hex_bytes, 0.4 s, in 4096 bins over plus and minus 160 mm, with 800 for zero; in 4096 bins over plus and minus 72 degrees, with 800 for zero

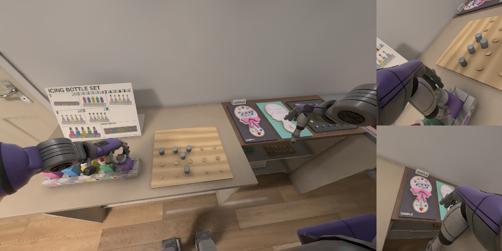R 394 368 313, 0 100 0, 34 0 94, 96, tips 15 -12 123, 21 106 124, 4 106 125, -13 107 122. L -284 488 247, 0 100 -1, -36 -1 -93, 39, tips 15 -19 125, 24 -74 125, 6 -74 125, -10 -40 66. Base. Camera 1430, 0 75 66, 100 0 0

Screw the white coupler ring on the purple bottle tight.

8008008008008008000008008008008008008008008008008008008007F77F57F9806808358977800800800800800800800800800800800800800800800
